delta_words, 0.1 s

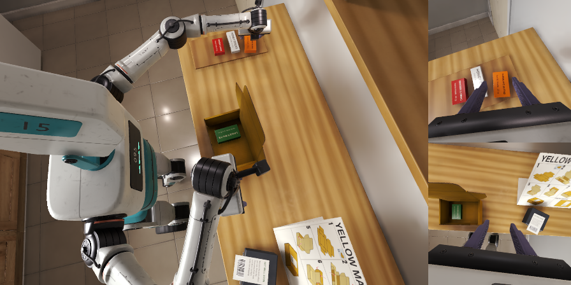R 18 676 86, 20 98 3, 14 0 -99, 60. L 100 906 820, -1 86 51, 100 0 2, 72. Base. Camera 1852, -7 94 32, 100 8 0

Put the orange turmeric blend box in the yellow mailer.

R right 0 L right 2 down 24 cw 2 B500500500
